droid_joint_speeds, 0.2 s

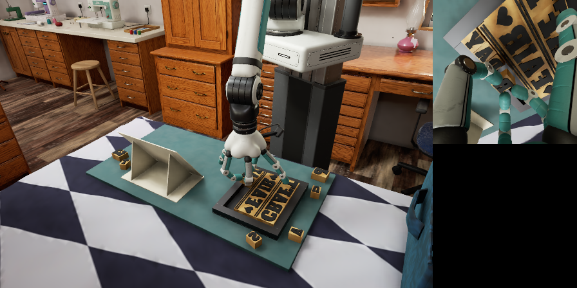R joints -39 49 102 5 28 9, 460 339 63, -2 4 -100, 90 44 0, 22, tips 0 -19 133, 99 -32 139, 11 15 133, -11 15 132, -100 -32 139. Torso joints 741. Base. Camera 847 866 567, -42 -74 -52, -86 51 -4

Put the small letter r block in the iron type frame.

[0.01, 0.11, -0.18, 0.00, 0.24, 0.00, 0.89, 0.000, 0.000, 0.000, 0.000, 0.000, 0.000, 0.000, 0.000, 0.000, 0.000, 0.000, 0.000, 0.000, 0.000, 0.000, 0.000, 0.000, 0.000, 0.00]
